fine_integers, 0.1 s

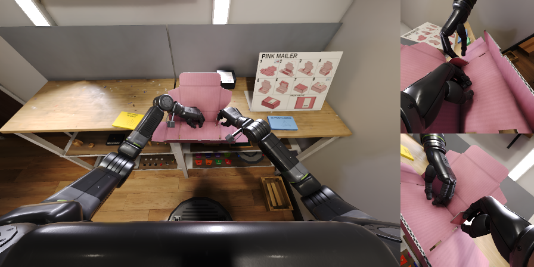R 516 -110 57, 40 22 -89, 78 43 46, 12, tips 15 33 124, 21 60 125, 4 60 125, -12 61 121, -28 63 109. L 511 15 20, 4 -19 -98, -16 97 -19, 11, tips 15 -34 124, 21 -60 126, 4 -60 125, -13 -61 121, -27 -63 109. Base. Head 0 54. Camera 77 -1 587, 56 0 -83, 0 -100 0
51575,-11042,5652,14397,24485,5956,1190,1496,3320,12447,2077,5982,12511,403,6040,12532,-1234,6067,12133,-2774,6318,10901,51144,1489,2008,-2600,30898,-2984,1139,1499,-3362,12378,2071,-6009,12565,430,-5994,12525,-1251,-6072,12141,-2713,-6313,10921,0,0,0,-15,9439

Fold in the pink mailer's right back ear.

52021,-8864,5004,16437,22900,5398,1187,1507,3318,12473,2107,6016,12542,401,6033,12534,-1236,6061,12136,-2768,6313,10902,50720,1595,702,-2614,31020,-2982,2255,1991,-2198,12641,2150,-6068,12539,431,-6002,12514,-1253,-6065,12143,-2728,-6317,10924,5,-5,0,-7,9437
